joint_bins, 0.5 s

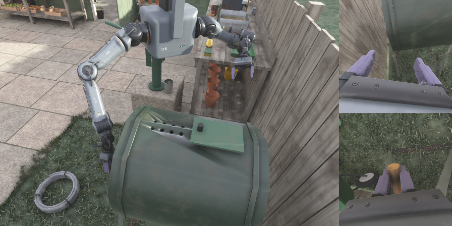R joints 52 64 -99 71 -26 -14 41, 460 -563 606, 31 -16 -94, -76 55 -35, 25. L joints -21 59 36 142 -61 -10 -115, 431 289 1028, 72 -45 -52, -66 -68 -32, 94. Torso joints 354. Base. Camera 1161 -523 1641, -66 32 -68, 40 92 4

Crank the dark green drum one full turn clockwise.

133 137 131 141 121 125 129 159 130 130 124 127 130 126 128 255 128 128 128 128
